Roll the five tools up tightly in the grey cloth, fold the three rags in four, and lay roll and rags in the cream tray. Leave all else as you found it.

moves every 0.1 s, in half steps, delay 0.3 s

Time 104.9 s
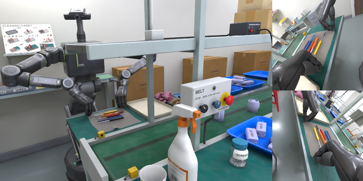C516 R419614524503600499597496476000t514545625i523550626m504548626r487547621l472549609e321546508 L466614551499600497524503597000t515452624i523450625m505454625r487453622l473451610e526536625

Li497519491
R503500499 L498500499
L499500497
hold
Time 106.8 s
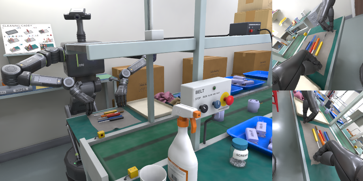C516 R421611524504600500597496476000t513547624i523549625m504547625r487547621l472549609e323544507 L466611550499600497524503597000t515452624i523449626m506454625r487453622l473451610e526535625

Rt502496500i498501500m500503500r500504500l500504500 Lt500504500
hold
Rt501496500i499501500m500503500 Lt501502500m499496501
Rt500499499i500498499 L497498496t501506501i500497500m499492502r500495500l499495500
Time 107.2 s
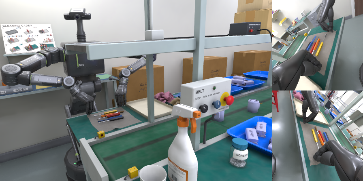C516 R421611524504600500597496476000t514547624i522550626m504548626r487548621l472549609e323544507 L466611550499600497524503597000t514455624i522448626m504453624r487450622l473448610e526535625

Rt500501499 L497500492t501514501i501491501m499490501r500492500l500492500
Rt500502499 L496500494t501517500i501487500m499487501r500487500l500487500
Rt501503499i500498500 Lt500513500i500486500m500487500r500492499l500492500
Lr500492500l500493500
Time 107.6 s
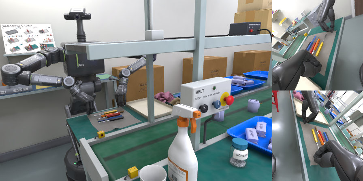C516 R421611524504600499597496476000t514543624i522551626m504550625r487551621l472553609e323544507 L466611549499600497524503597000t515460624i521447626m503446625r487445622l472444610e526535624

Li499496499m501495500r500496500l500496500
Rt500502499
Lt500499500
Ri500499499
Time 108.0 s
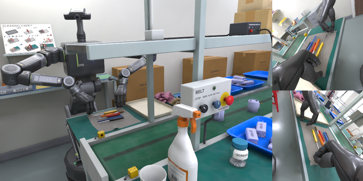C516 R421611524504600500597496476000t514544624i522551626m504550625r487551621l472553609e323544507 L465611549499600497524503597024t515473624i521434626m504434625r487434622l473433610e526535624

hold
Ri500498499m500499500
Rt501503499
L500498500
R502498501t500500499i500501500m500502500r500502501l500502500 Lt500505500i500495499m500495500r500495500l500495500
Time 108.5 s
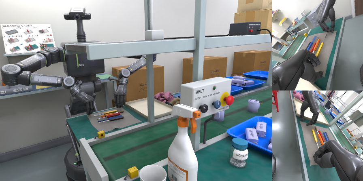C516 R421611524504600500597496476000t514544623i523551626m504550626r487551621l472553609e323544507 L465611549499600497524503597023t515472624i521434626m504434625r487434622l473432610e526535624

R507500504t500490501i501509501m499508500r500510501l498510501 L497500501
R509502505t500481501i500518501m500521503r500516501l499515501 L495500502i500496500
Rt500480501i499515500m500515500l501517500 Lm500499500
Ri499512499m501513499r500509499
Ri499506499r500506499l501506499
Rt501498500
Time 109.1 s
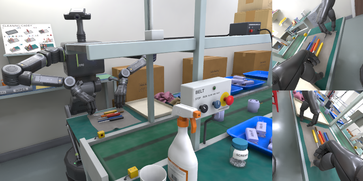C516 R423611524503600500597497476023t514528624i523566626m503566627r487565622l471567610e324544507 L465611549499600497524503597033t515477624i521429625m504429625r487429622l472427610e526535623

Rm500501500r500503500
Rt501501500i499499500
hold
hold
hold
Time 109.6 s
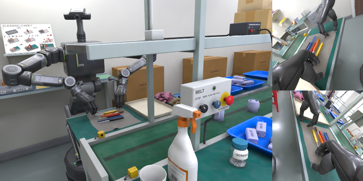C516 R423611524504600500597496476033t515523624i521570625m504571625r487571621l472573609e324544507 L465611549499600497524503597033t515477624i521429626m504429625r487429622l472427610e526535623

hold
R500504500 L499506502e500498496
R500510500 L499512502
R499516502 L499516502
R499516502 L500514500
L500508500
hold
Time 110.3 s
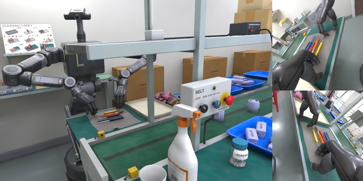C516 R423613524504600500597496476032t515523624i521570625m504571625r487571621l472573609e324546507 L465613549499600497524503597033t515477624i521429626m504429625r487429622l472427610e526536623

R498506499
Rt501499501 L502506501t501500500
hold
Rt501504501i500495500m500495500r500495500l500495500 Lt501496500i500506500m500505500r500505500l500504500
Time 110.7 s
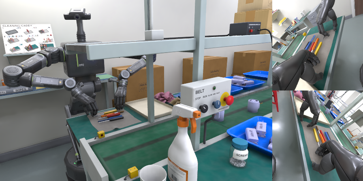C516 R423614524503600499597496476032t514523624i521570625m504571625r487571621l472573609e324546507 L465614549499600497524503597033t514477624i521429626m504429625r487429622l472427610e526536622

R500506500
Rt500505500i500495500m500495500r500495500l500495500 Li500506500m500505500r500505500l500505500
Rt501507500i500495500m500495500r500495500l500495500 L501506498t501496500i500506500m500505500r500505500l500505500
Rt501508499i500495500m500495500r500495500l500495500 Lt501495500i500506500m500505500r500505500l500506500
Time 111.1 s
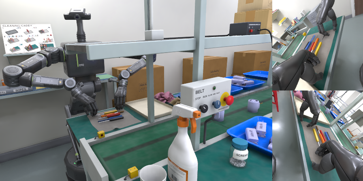C516 R422614524503600499597497476028t514524625i521567625m504568625r487568621l472569609e325546507 L465614549500600497524503597028t514476624i521433626m504433625r487432622l472430610e526536622

Ri500494500m500495500r500495500l500495500 Li500506500m500505500r500505500l500506499
Rt501509499i500494500m500495500r500495500l500495500 Lt501494500i500507500m500505500r500506500l500506499
Ri500494500m500495500r500495500l500495500 Lt501493500i500506500m500505500r500505500l500506500
Rt501508500i500494500m500495500r500495500l501495500 Lt501492500i500507500m500505500r500506500
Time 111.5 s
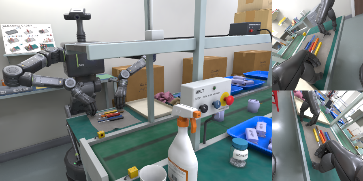C516 R422614524503600500597497476020t514526625i521561626m504562625r487562621l472563609e325546507 L465614549500600497524503597022t514476625i521440626m504438625r487438622l472437609e526536622

Rt501508500i500494500m500495500r500495500l501495500 Lt501491499i500507499m500506500r500506500l500505500
Rt501508499i500494499m500495500r500495500l500495500 Lt501490499i500507498m500506500r500506500l500506500
Rt501510499i500493499m500494500r500495500l500495500 Lt501490499i500505498m500506499r500506500l500506500
Rt501510499m500494500r500495500l500495500 Lt501491499m500506499r500506500l501505500
